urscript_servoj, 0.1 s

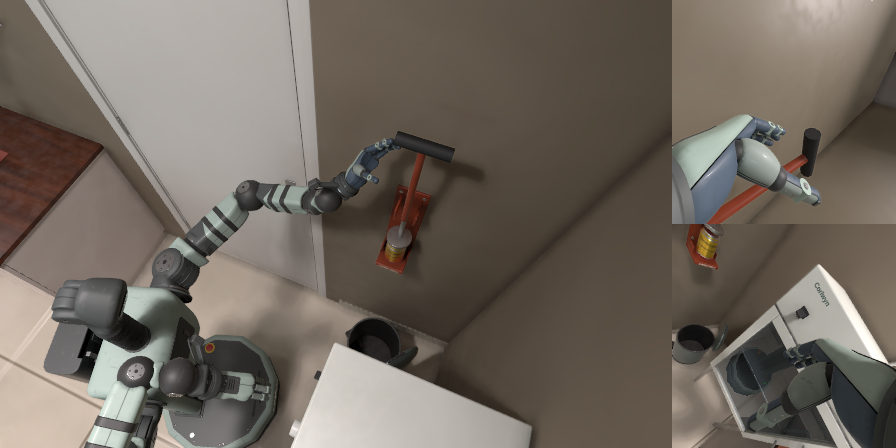R joints 167 29 81 123 79 -35 5, 337 -90 1250, 0 0 -100, 100 0 0, 81, tips 13 -10 103, 18 89 104, 3 90 105, -11 90 102. L joints 108 53 95 77 -32 29 -13, 621 352 1542, 56 -47 68, -33 -88 -33, 81, tips 13 8 104, 18 -85 106, 3 -87 105, -11 -87 102. Torso joints 749. Camera 549 -208 2261, -3 48 -88, 100 6 0
servoj([2.9163, 0.4984, 1.4165, 2.1503, 1.3823, -0.6124, 0.0923]) # right
rq_move(0) # right
set_thumb([0.013, -0.010, 0.103]) # right
set_index([0.018, 0.089, 0.104]) # right
set_middle([0.003, 0.090, 0.105]) # right
set_ring([-0.011, 0.090, 0.102]) # right
servoj([1.8822, 0.9293, 1.6524, 1.3465, -0.5529, 0.5005, -0.2197]) # left
rq_move(0) # left
set_thumb([0.013, 0.008, 0.104]) # left
set_index([0.018, -0.085, 0.106]) # left
set_middle([0.003, -0.087, 0.105]) # left
set_ring([-0.011, -0.087, 0.102]) # left
set_torso([0.749])

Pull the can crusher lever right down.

servoj([1.8982, 0.8427, 1.6912, 1.2487, -0.5369, 0.5669, -0.1622]) # left
rq_move(2) # left
set_index([0.018, -0.086, 0.105]) # left
set_ring([-0.011, -0.086, 0.102]) # left
